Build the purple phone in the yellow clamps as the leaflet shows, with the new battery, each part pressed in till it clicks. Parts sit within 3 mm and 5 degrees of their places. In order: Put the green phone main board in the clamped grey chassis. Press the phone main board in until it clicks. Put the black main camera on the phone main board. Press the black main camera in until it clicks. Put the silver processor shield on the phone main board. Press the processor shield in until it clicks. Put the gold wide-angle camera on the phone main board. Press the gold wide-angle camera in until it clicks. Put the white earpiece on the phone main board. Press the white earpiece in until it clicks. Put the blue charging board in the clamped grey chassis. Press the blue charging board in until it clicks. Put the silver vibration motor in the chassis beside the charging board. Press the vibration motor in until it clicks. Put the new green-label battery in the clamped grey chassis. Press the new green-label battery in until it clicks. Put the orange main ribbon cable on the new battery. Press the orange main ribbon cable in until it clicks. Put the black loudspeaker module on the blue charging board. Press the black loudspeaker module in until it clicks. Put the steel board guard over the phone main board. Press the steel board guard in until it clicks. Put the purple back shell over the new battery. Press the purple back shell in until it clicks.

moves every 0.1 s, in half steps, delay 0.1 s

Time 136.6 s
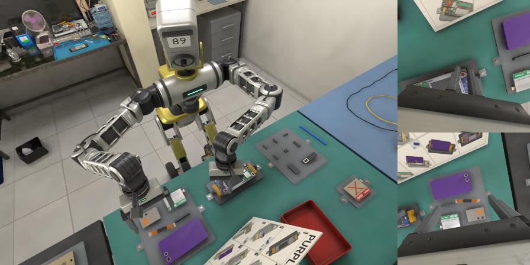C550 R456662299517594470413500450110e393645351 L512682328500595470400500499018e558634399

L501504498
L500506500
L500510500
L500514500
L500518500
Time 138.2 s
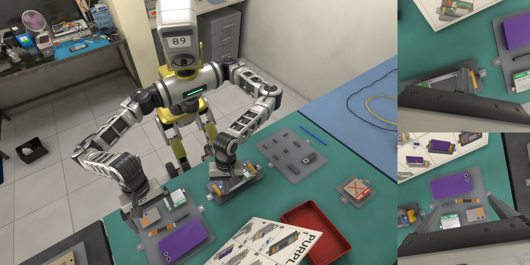C550 R456662299517594470413500450110e393645351 L512682328500595470400500499000e558634399

R514510556502500501500 L526468511498496499540
R523520585504500502500 L552466522497490497535
R526534600503502503500 L580476536498486495500
R524550599503502503500 L603492545497484492500
R520556576504500502500 L612500549497482492500
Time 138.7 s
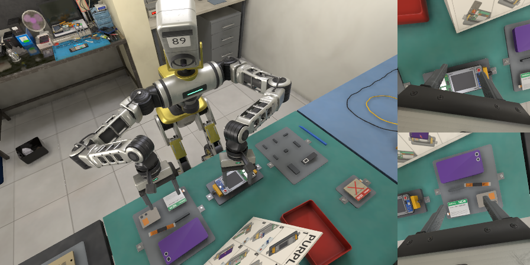C550 R461668319516594471413499451087e390647353 L526675334506595468400503491074e567630404

R513552547 L614500549499480493500
R504536521 L614500549499480491500e564492566
R501520507502500501500 L613500551499480491500e558492570
L613500551499480491500
R500504500 L616502550499480491500
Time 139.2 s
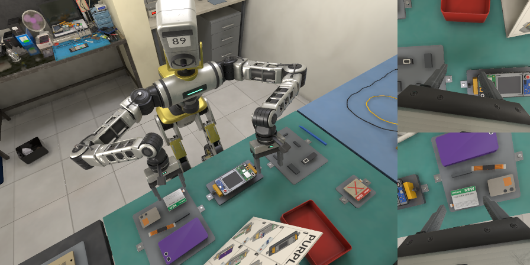C550 R463678328515595472413500451087e388650355 L554675346518593468404509474074e587629422

L616498550499480491500
L613498551500480489500
L611502551500482489500
L604504547499482491500
L578510537500486494500e516506546
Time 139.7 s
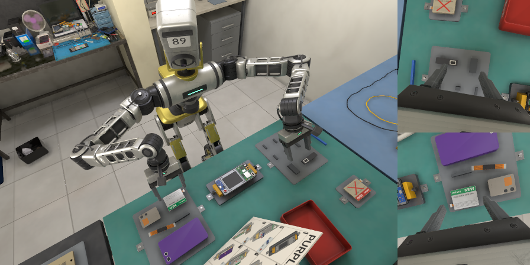C550 R463678328515595473413500451087e388650355 L589675362533590472412518455074e598631442

L549514523502492496500e508502527
L524512510
L506510502
hold
hold
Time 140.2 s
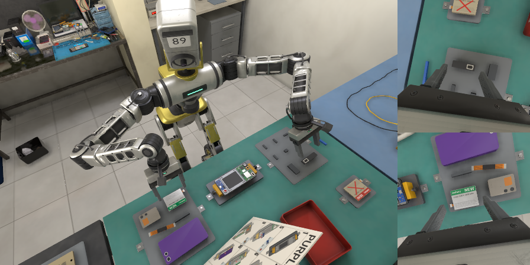C550 R463678328515595473413500451087e388650355 L598678366536590475415520451074e600632449

L500500500
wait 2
R502510496
R503522493
R505530489
R505536487
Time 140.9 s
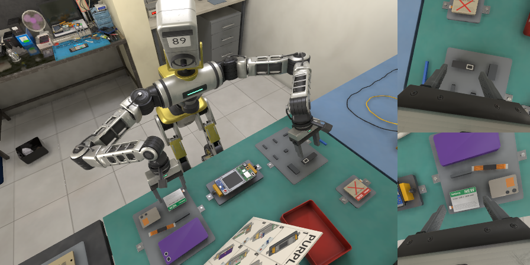C550 R464681327515595473413500451087e388651355 L598678366536590475415520451074e600632449

R505534489
R503528493
R504518495
R503510497
R501504498
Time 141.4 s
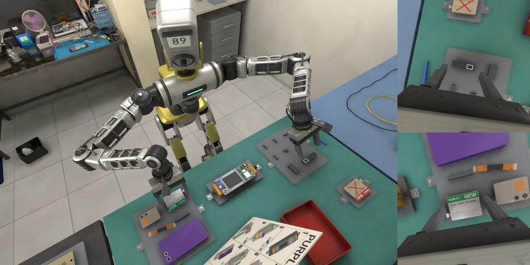C550 R465689325515595473413500451087e388654355 L598678366536590475415520451074e600632449

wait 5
R499500502
hold
hold
hold
R500500500500500500480
hold
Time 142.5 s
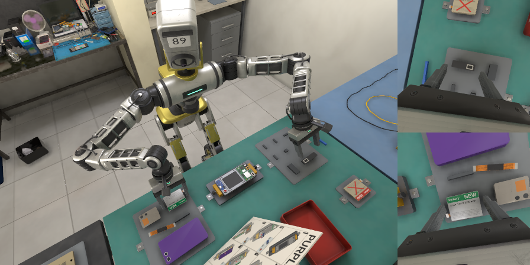C550 R465689325515595473413500451087e388654355 L598678366536590475415520451074e600632449

hold
hold
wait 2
R500490500
R504476502
R519458506
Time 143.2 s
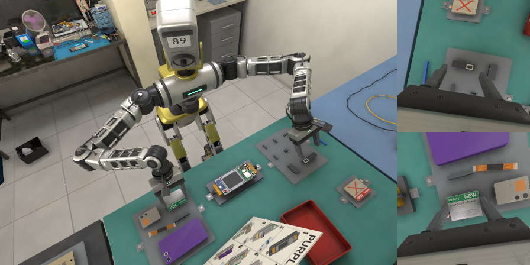C550 R465688325515595473413500451073e388654355 L598678366536590475415520451074e600632449

R539448510
R568458518
R593476526
R607492529500498500500e600488462
R611498531e599474470
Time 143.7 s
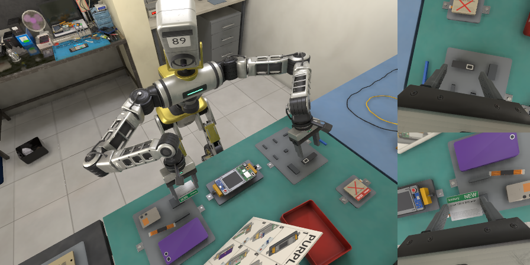C550 R476678328515595473413500451073e404652346 L598678366536590475415520451074e600632449

R611498531e604478478
R609500530
R607502529501498498500
R597506527
R570514518
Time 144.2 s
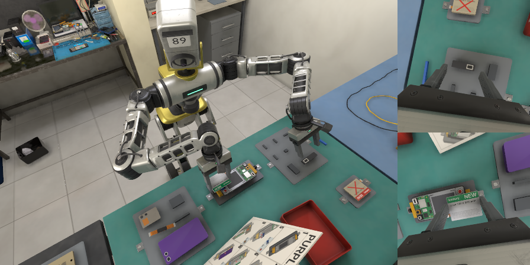C550 R510678337515595473413500450073e434648341 L598678366536590475415520451074e600632449

R543518511498498499500
R520516504
R506510502
R498504499
hold
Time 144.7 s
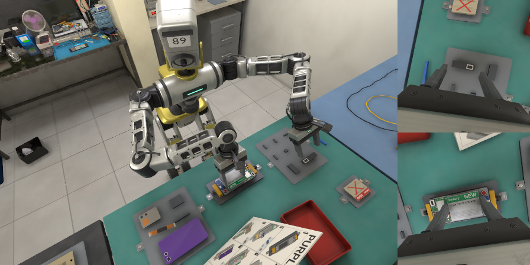C550 R521681340515595473414499449073e444649342 L598678366536590475415520451074e600632449

hold
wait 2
R497502501
R497504501500502500500
R497508501
R499508502
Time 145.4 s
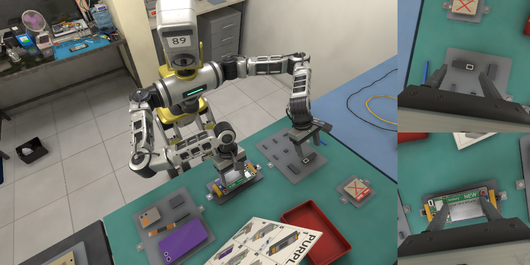C550 R520682340515595473413500450073e443649342 L598678366536590475415520451074e600632449

R500506500
R500504500
hold
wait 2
R500502500500500500510
R500502500500500500507
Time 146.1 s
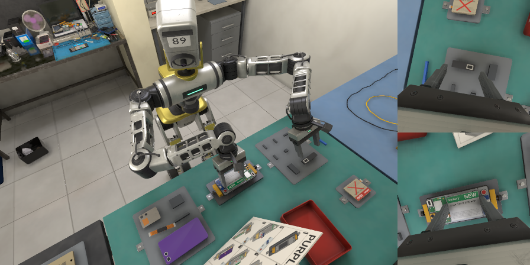C550 R520683340515595473414499450073e443650342 L598678366536590475415520451074e600632449

hold
hold
R500496500
R500490500
R500488500
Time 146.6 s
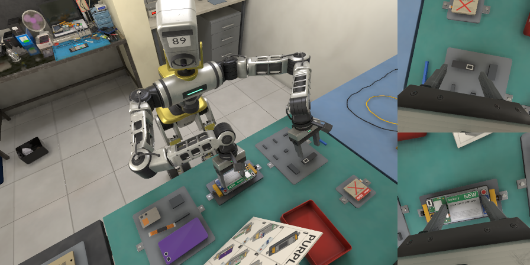C550 R520683340515595473413500450080e443650342 L598678366536590475415520451074e600632449

hold
hold
hold
R502500496500500500464
R504502495
R503504497
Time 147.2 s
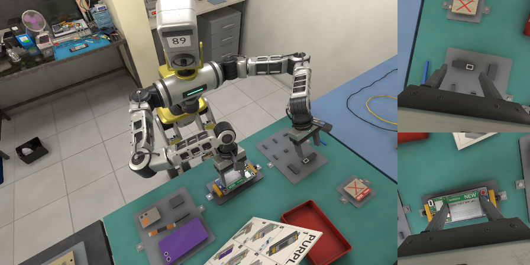C550 R520682340515595473414500450059e443649342 L598678366536590475415520451074e600632449

R501506498
R500514500
R500520500
R500528500502500501500
R498532499
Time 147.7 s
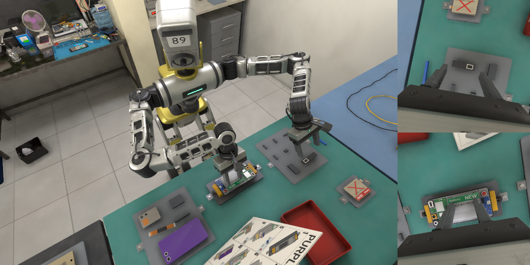C550 R521683340516595472414500450044e443650342 L598678366536590474415520451074e600632449

R498532499
R498528499
R498514499
R498498499
R498496499
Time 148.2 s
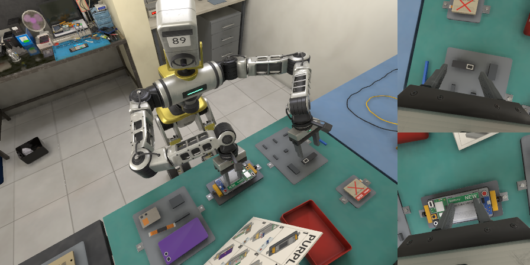C550 R521683340516595473414500450044e443650342 L598678366536590475415520451074e600632449

R500496500
hold
hold
R500488500500500500480
R495476496500496500500
R476468484500486500500
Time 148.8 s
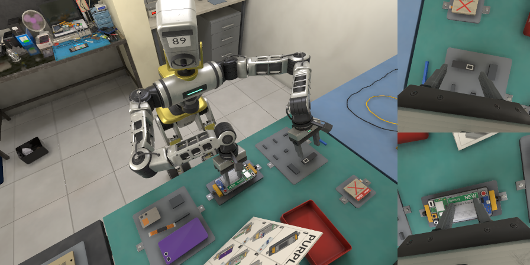C550 R521681340515595473414500450033e444649342 L598678366536590475415520451074e600632449

R451468471500472500500
R425480456499456497500
R406494444499446497500
R398500438500442500500
R396500437498438499500
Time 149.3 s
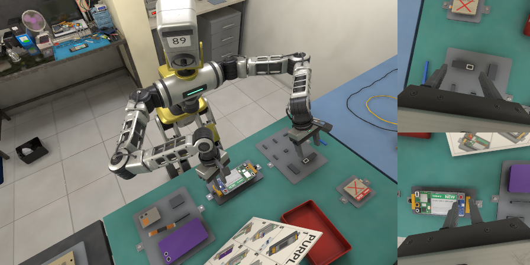C550 R508675332523595478430500429024e424648341 L598678366536590474415520451074e600632449

R395500439498438499500
R395502439498438499500
R395500439498438499500
R395500439500440500500
R396502442500440500500
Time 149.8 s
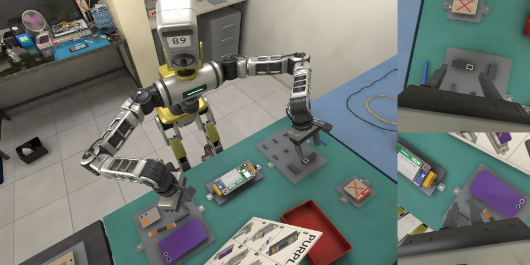C550 R476675313533594495486500401024e399650348 L598678366536590474415520451074e600632449

R401508446500442500500
R423516457498456499500
R451522473498470499500
R476520486500484500500
R493512495
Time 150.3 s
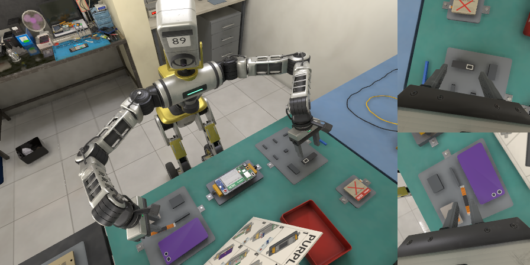C550 R453678300533594511531500405024e395650350 L598678366536590474415520451074e600632449

R500506500499500502500
hold
hold
hold
hold
R504510500
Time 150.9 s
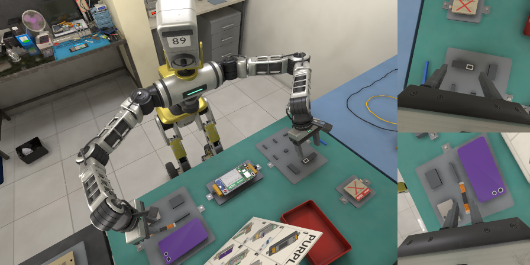C550 R452680300533594512533500406024e395650350 L598678366536590475415520451074e600632449

R510522502
R512532503
R514536504
R512532503
R509526504
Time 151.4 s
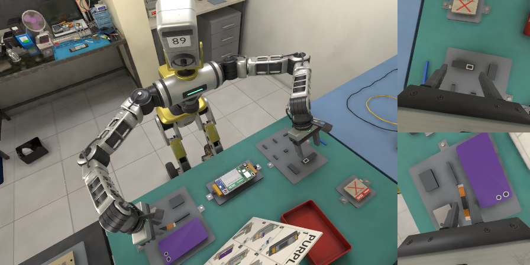C550 R455687300533594512533500406024e395652350 L598678366536590475415520451074e600632449

R506518502
R502512501
hold
hold
hold
R500500500500500500485
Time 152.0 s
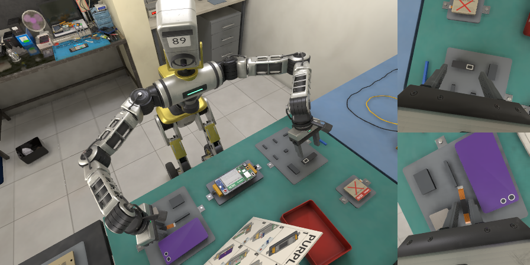C550 R456691301533594512533500406024e395654351 L598678366536590475415520451074e600632449

hold
hold
hold
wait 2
R502488501
R506474502
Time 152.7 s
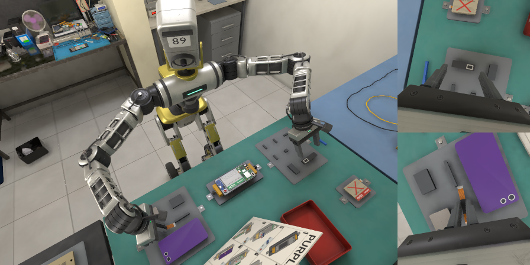C550 R456691301533594512533500406012e395654351 L598678366536590475415520451074e600632449

R521452513500498500500
R543440527498496499500
R576450547501492498500
R597470558503492499500
R606486563501490498500
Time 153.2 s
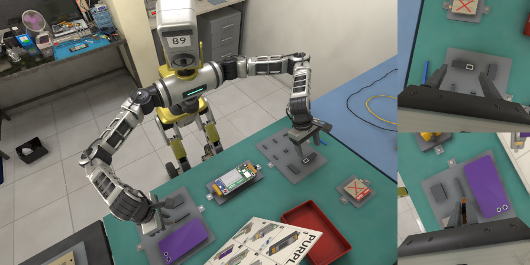C550 R462680305532594511534499406012e399651348 L598678366536590475415520451074e600632449

R596496560500492500500
R557500535
R518500510501498498500
hold
hold
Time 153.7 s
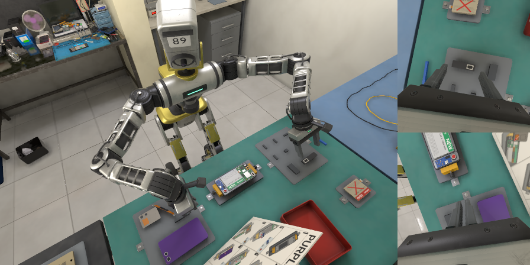C550 R484677318531594514541500409008e409651345 L598678366536590475415520451074e600632449

hold
R500500500
R500500500500500500516
hold
hold
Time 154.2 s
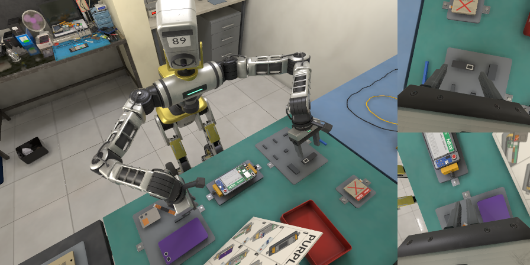C550 R484677318532594514541500409024e408652345 L598678366536590475415520451074e600632449

hold
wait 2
R500488500500500500540
R496474498500500500540
R479456489500500500540
R457442478500500500540
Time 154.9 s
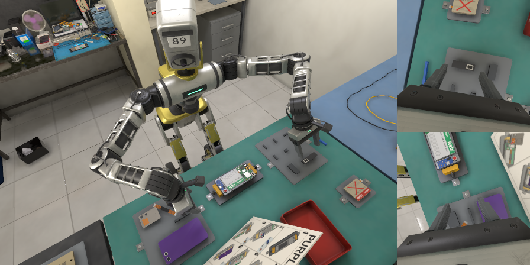C550 R483674317532594514541500409064e409650344 L598678366536590475415520451074e600632449

R439444470500500500540
R433460468500500500510e471468507
R450480475e477474508 Le500500500
R475494487e487488505
R492500494
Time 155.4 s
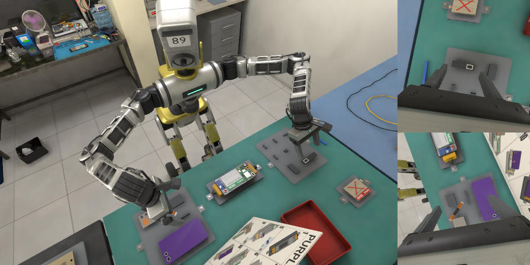C550 R468662310532594514541500409110e403643346 L598678366536590475415520451074e600632449

hold
hold
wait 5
R503502499
hold
R500500500
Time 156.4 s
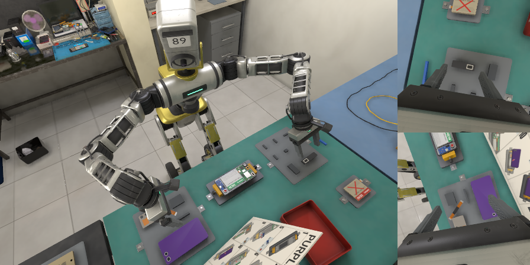C550 R468662310532594514541500409110e403643346 L598678366536590475415520451074e600632449

hold
R500500500500500500460
R497500503500506500460
R491500505500514500460
R480500511499530502460
R470502516499546502465
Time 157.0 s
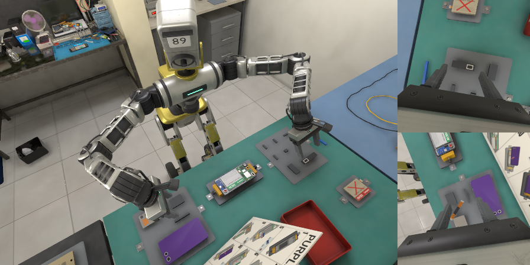C550 R467663310532594512536500407058e401643347 L598678366536590475415520451074e600632449

R461512521499558502500
R460526522501562503500
R460542522502560501500
R461552521502556501500
R472554516502542501500
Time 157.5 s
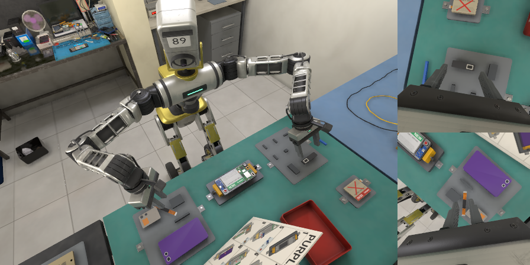C550 R457668316532594494484500401023e385645356 L598678366536590475415520451074e600632449

R483550510502524501500
R492536503500510500500
R497520501500504500500
R500508500
hold
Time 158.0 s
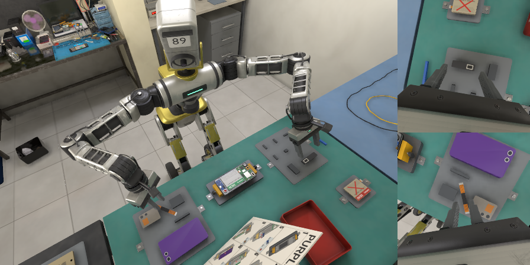C550 R453679318530595488463500407023e378647362 L598678366536590475415520451074e600632449

hold
hold
hold
R504510500
R508522497
R510532498
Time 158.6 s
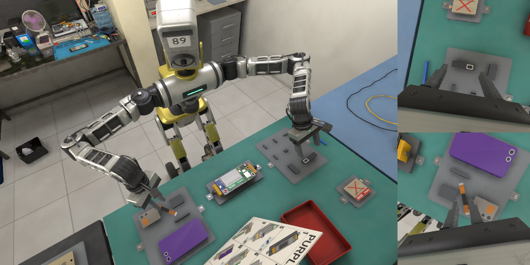C550 R454681318530595488462500407023e378647362 L598678366536590475415520451074e600632449

R510534496
R510532496
R508528497
R505520498
R503510499
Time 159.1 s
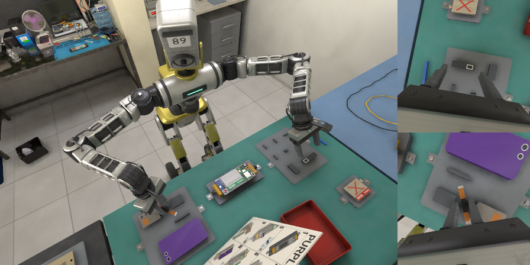C550 R456689317530595488462500407023e379649361 L598678366536590475415520451074e600632449

hold
R500502500
hold
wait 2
R500498500499500502486
hold
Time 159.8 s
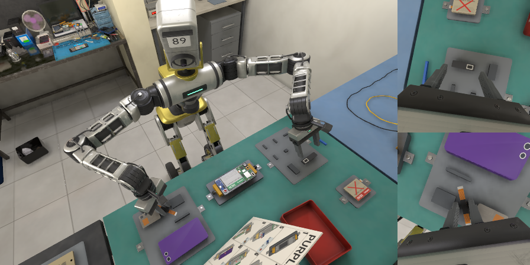C550 R456691317530595488462500407023e379650361 L598678366536590475415520451074e600632449

hold
hold
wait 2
R502488501
R506472502500498500500
R528450510501488498500
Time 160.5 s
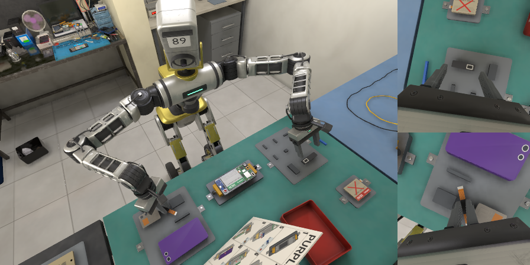C550 R457689317529595488463499407012e380650361 L598678366536590475415520451074e600632449

R555438519500478500500
R586452532500466500500e563492453
R610474542500456500500
R620490544500452500500
R620498544500452500500
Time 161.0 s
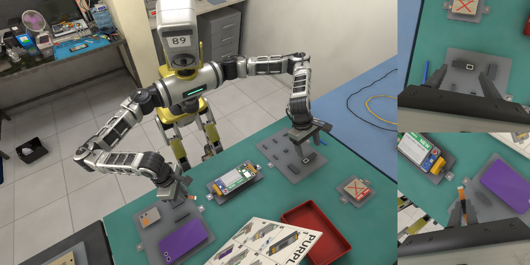C550 R478677325532595497492500400012e394648351 L598678366536590475415520451074e600632449

R620500544500452500500
R620500545500452500500
R618502545501452498500
R610504542501456498500
R586512532498466499500
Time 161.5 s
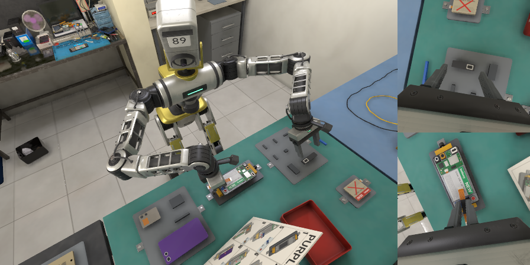C550 R511677337529595512537501407012e425649341 L598678366536590475415520451074e600632449

R556518521498478499500
R527516509501490498500
R508512501
R501506498
hold
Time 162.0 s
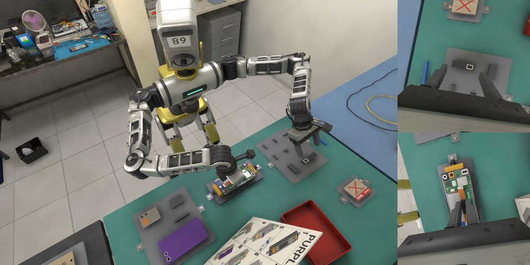C550 R522681341527595516551500414012e439650342 L598678366536590475415520451074e600632449

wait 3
R498502499
R498504499
R498506499
R500508500
R500508500
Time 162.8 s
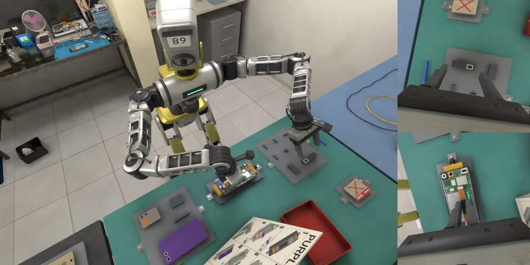C550 R522682341528595516550500414012e438650342 L598678366536590475415520451074e600632449

R500506500
hold
hold
hold
R500504500500500500507
hold
